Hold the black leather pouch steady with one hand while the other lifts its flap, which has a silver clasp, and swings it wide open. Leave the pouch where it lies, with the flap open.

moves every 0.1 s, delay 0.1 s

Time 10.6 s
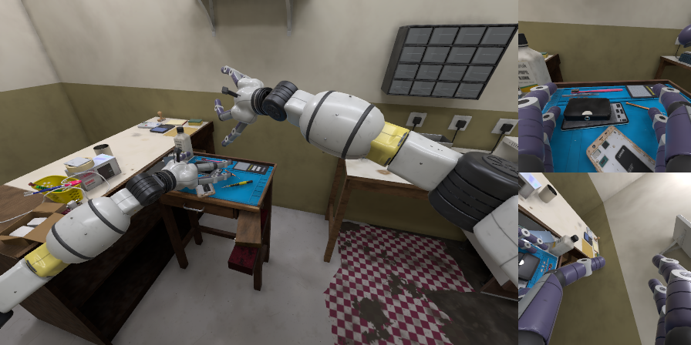C532 R465552468438520576524413542101t529490729i529616735m471617735r471336706e603557326 L438622462538524589592498461201t529617735i529383735m471383735r471617735e332635301

L500500500
hold
L500502501
hold
hold
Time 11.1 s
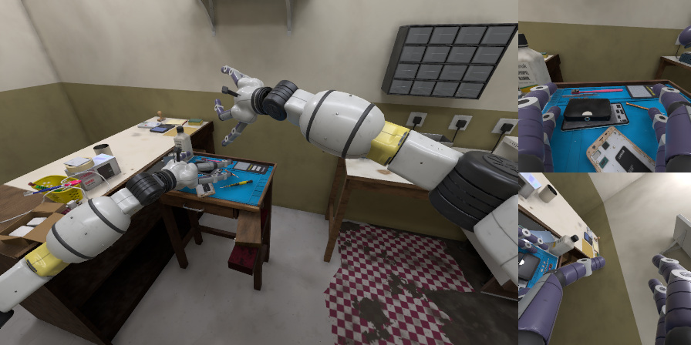C532 R465552468438520576524413542101t529490729i529617735m471617735r471336706e603557327 L438623463538524589592498461201t529617735i529383735m471383735r471617735e332635301

hold
L500500500
hold
Lt500518491m500498498r500499499
Lr500487504
Lt500518490m500500499r500487504
Lt500517489m500503500r500487504
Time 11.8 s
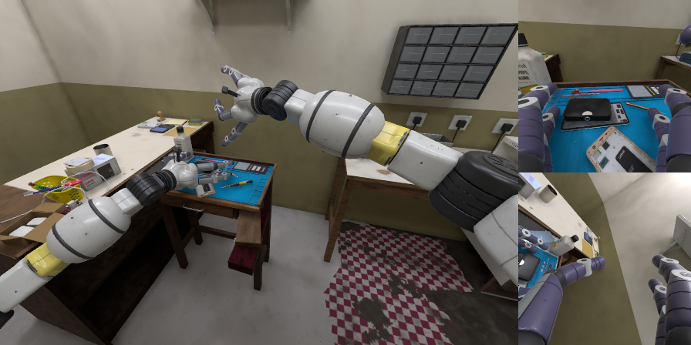C532 R465552468438520576524413542101t529490729i529616735m471617735r471336706e603557327 L438623463538524589592498461201t529633726i529383735m471382733r471610736e332635301

Lt500517488r500487503
Lt500513491m500504501r500487503
Lt500507495m500504501r500487503
Lm500504501r500487502
Lt500503498m500504500r500487502
